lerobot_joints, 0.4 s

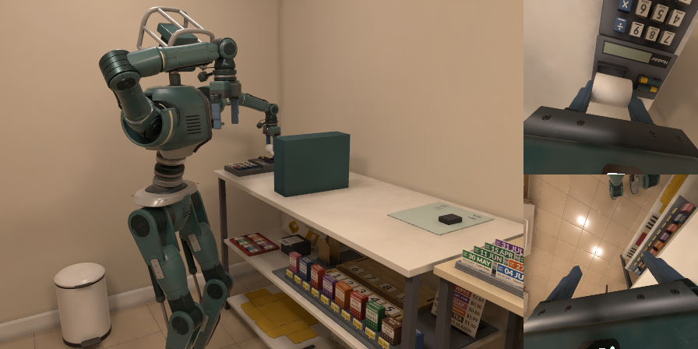R joints 148 55 -116 115 -52 98 -125, 342 -237 397, 0 0 -100, 0 100 0, 110. L joints 68 109 -97 57 112 -71 -6, 120 777 122, 0 0 -100, -76 65 0, 57. Torso joints 468. Base. Camera 906 -1410 562, -35 90 -24, 93 36 -2
{"right_j1.pos": 147.7, "right_j2.pos": 54.5, "right_j3.pos": -116.5, "right_j4.pos": 115.0, "right_j5.pos": -52.4, "right_j6.pos": 97.7, "right_j7.pos": -124.6, "right_grip.pos": 100, "left_j1.pos": 68.4, "left_j2.pos": 108.7, "left_j3.pos": -97.2, "left_j4.pos": 57.0, "left_j5.pos": 111.7, "left_j6.pos": -70.9, "left_j7.pos": -6.4, "left_grip.pos": 51, "t1.pos": 467.5, "forward.pos": 0.0, "left.pos": 0.0, "turn_left.pos": 0.0}

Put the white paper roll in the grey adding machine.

{"right_j1.pos": 147.7, "right_j2.pos": 54.5, "right_j3.pos": -116.5, "right_j4.pos": 115.0, "right_j5.pos": -52.4, "right_j6.pos": 97.7, "right_j7.pos": -124.6, "right_grip.pos": 100, "left_j1.pos": 68.9, "left_j2.pos": 107.9, "left_j3.pos": -100.2, "left_j4.pos": 56.7, "left_j5.pos": 113.1, "left_j6.pos": -68.8, "left_j7.pos": -6.3, "left_grip.pos": 44, "t1.pos": 467.6, "forward.pos": 0.2, "left.pos": -0.2, "turn_left.pos": 0.0}
